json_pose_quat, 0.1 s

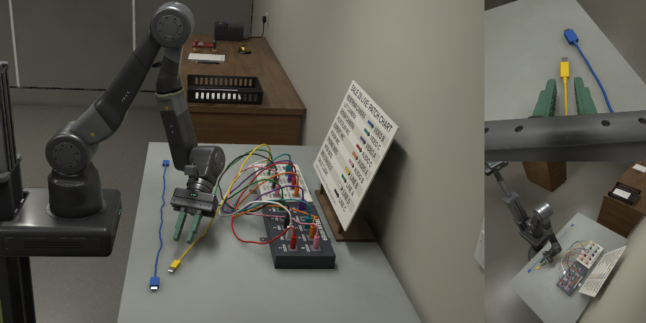R 363 -227 915, -27 -74 -62, -94 35 0, 24. Base. Camera 369 -1478 1664, 9 91 -39, 100 -8 6
{"arm": {"position": [0.363, -0.227, 0.915], "rotation": [0.359, 0.513, -0.738, 0.250], "gripper": 0.024}, "base": [0.000, 0.000, 0.000]}

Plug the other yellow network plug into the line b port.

{"arm": {"position": [0.356, -0.249, 0.902], "rotation": [0.362, 0.508, -0.742, 0.247]}}
